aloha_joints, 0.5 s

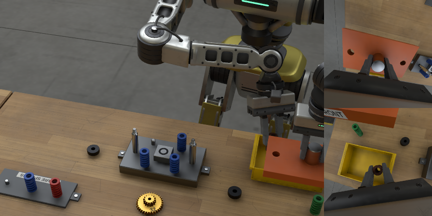R joints 82 -2 -95 106 -125 80 -104, 353 140 96, 37 26 -89, 57 -82 0, 24. L joints 116 47 -114 95 -73 84 52, 470 247 192, -1 0 -100, 15 -99 0, 32. Torso joints 386. Base. Camera 1308 252 972, -70 -31 -64, -40 92 -1
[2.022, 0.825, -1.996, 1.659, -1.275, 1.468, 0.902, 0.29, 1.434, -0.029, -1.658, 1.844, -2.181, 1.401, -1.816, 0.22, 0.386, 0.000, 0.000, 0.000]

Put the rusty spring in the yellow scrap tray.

[2.032, 0.826, -1.990, 1.662, -1.270, 1.479, 0.905, 0.00, 1.351, -0.034, -1.767, 1.797, -2.296, 1.317, -1.787, 0.00, 0.387, 0.000, 0.000, 0.000]
